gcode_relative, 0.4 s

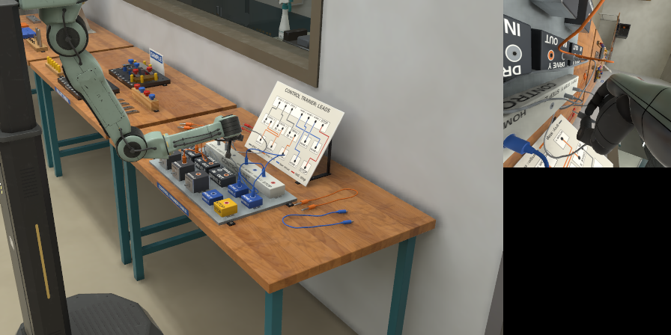R 690 56 131, 80 33 -50, -38 93 0, 0, tips 24 42 129, 25 66 131, 8 54 76, -13 52 67. Base. Camera -429 -1843 1078, 48 76 -44, 85 -53 1

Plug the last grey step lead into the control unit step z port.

G91 G1 X-0.7 Y0.1 Z-8.4
M100 (thumb) -1.0 -4.0 3.0
M100 (index) -1.0 4.0 3.0
M100 (middle) 0.0 0.0 -1.2
